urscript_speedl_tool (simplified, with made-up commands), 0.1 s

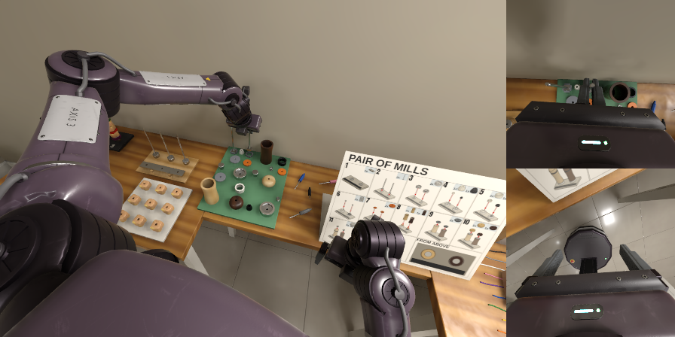R 222 586 154, 0 100 0, 84 0 -55, 110. L -14 528 646, 17 83 53, 95 0 -31, 5. Base. Head 33 49. Camera 676, 0 76 65, 100 0 0

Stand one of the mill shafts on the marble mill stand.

right: speedl(in_tool([0.000, 0.000, 0.000, 0.00, 0.00, 0.00]), a=5)
right: rq_move(0)
left: speedl(in_tool([0.062, 0.090, -0.195, 0.11, 0.00, -0.17]), a=5)
left: rq_move(254)
set_base([0.000, 0.000, 0.00])
set_head([0.00, 0.00])
